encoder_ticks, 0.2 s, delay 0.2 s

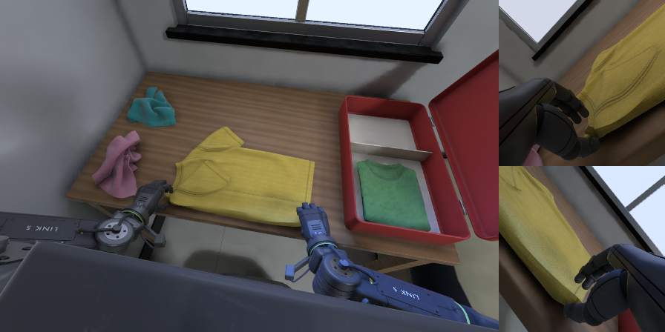R joints 11 48 -76 135 -35 -72 72, 327 -96 32, 36 0 -93, 90 28 34, 28, tips 13 19 105, 18 60 105, 4 60 105, -11 60 102, -23 62 92. L joints 25 82 -93 134 -42 -61 115, 327 286 33, 36 0 -93, -93 0 -36, 28, tips 12 -19 105, 17 -60 105, 3 -60 105, -10 -60 102, -24 -62 92. Torso joints 716. Base. Head 10 58. Camera 119 13 612, 52 9 -85, 17 -98 0
2172,2597,1179,3582,1651,1233,2869,28,13,19,105,18,60,105,4,60,105,-11,60,102,-23,62,92,2332,2983,990,3577,1565,1359,3357,28,12,-19,105,17,-60,105,3,-60,105,-10,-60,102,-24,-62,92,716,0,0,2048,2161,2708

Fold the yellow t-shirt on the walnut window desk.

2168,2585,1265,3642,1758,1191,2780,40,13,14,105,18,65,105,4,65,105,-11,65,102,-23,67,92,2380,3031,1026,3637,1685,1390,3283,40,13,-13,105,17,-65,106,3,-65,105,-10,-66,102,-24,-67,92,716,0,0,2048,2160,2708
